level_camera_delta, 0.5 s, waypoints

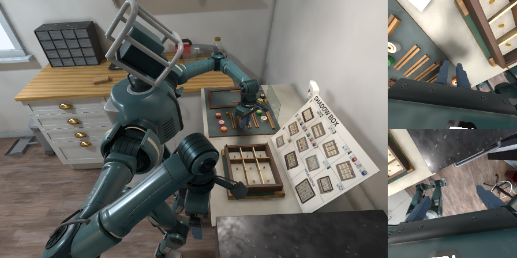R -7 524 285, 0 100 1, -17 1 -99, 110. L 211 734 837, -1 100 0, -77 -1 -64, 19. Base. Camera 834, -3 67 74, 100 5 0

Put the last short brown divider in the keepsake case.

L505505622500570500500 B500500500
